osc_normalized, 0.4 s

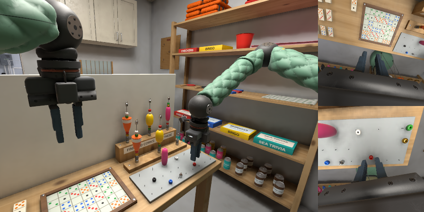R 557 -14 56, 0 0 -100, 22 -98 0, 23. L 567 410 257, 0 0 -100, 5 -100 0, 24. Camera 215 438 401, 77 -58 -25, -60 -80 3

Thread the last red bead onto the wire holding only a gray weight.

[-0.002, -0.006, -0.153, 0.000, 0.000, 0.000, 0.57, 0.003, -0.001, -0.002, 0.000, 0.000, 0.000, 0.56]
